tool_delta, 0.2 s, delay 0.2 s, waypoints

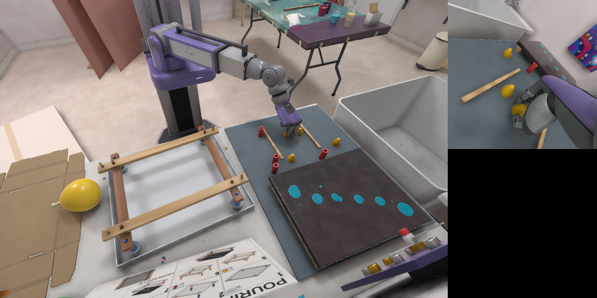R 240 611 599, 0 100 0, 56 0 -83, 20, tips 15 29 121, 23 63 123, 6 64 123, -8 30 74, -17 31 66. Base. Camera 639, -2 76 64, 100 3 0

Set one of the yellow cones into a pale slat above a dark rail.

R469492460500500501484t501517495i499490498m500490497r500498494l501500494 B500499500
